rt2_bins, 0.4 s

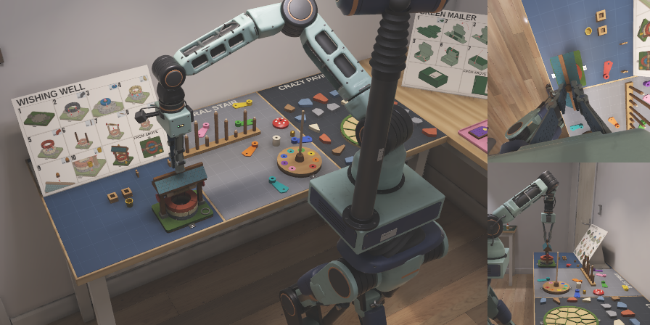R 330 438 985, 0 -1 -100, 100 2 0, 14. Base. Camera -831 871 1957, 69 -38 -62, -48 -88 0

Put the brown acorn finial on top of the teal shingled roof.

0 128 128 125 128 128 128 255 128 128 128
